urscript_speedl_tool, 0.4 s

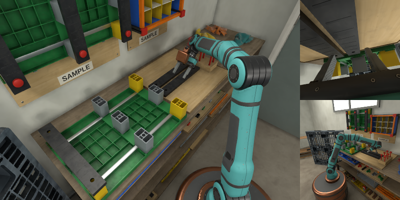R 192 711 969, -49 69 -53, 73 0 -68, 69. Camera 788, 0 70 72, 100 -1 0

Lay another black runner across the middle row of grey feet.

speedl(in_tool([0.002, 0.002, -0.001, 0.00, 0.01, -0.01]), a=5)
rq_move(96)
